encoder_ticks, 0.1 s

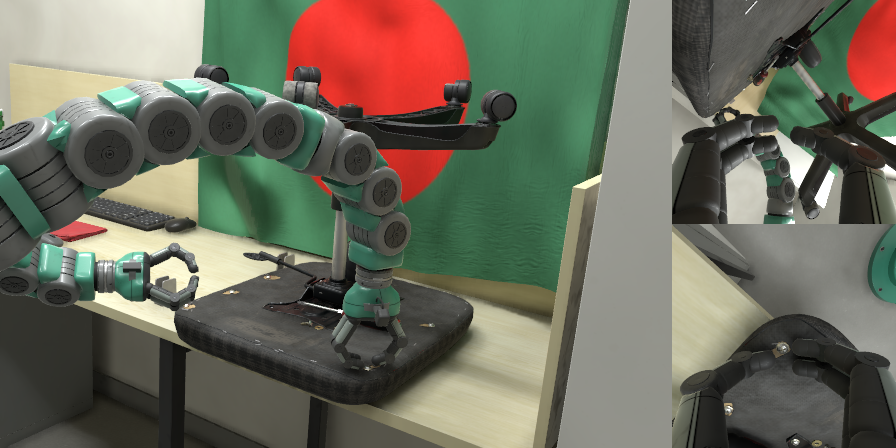R joints 24 19 6 13 -6 23 -158, 656 -583 68, 1 0 -100, -59 81 -1, 15, tips 0 -17 130, 12 16 131, -12 15 131. L joints -9 17 -30 29 6 -30 -100, 681 -235 153, 58 -82 1, 58 42 70, 11, tips 0 15 130, 12 -13 131, -12 -14 131. Camera -406 -931 591, 90 36 -25, 39 -92 7
2323,2269,2111,2193,1981,2313,253,15,0,-17,130,12,16,131,-12,15,131,1947,2238,1707,2382,2117,1704,907,11,0,15,130,12,-13,131,-12,-14,131

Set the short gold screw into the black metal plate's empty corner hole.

2317,2257,2129,2201,1998,2302,369,15,0,-16,130,12,16,131,-12,16,130,1947,2238,1707,2381,2117,1704,907,11,0,15,130,12,-14,131,-12,-14,131
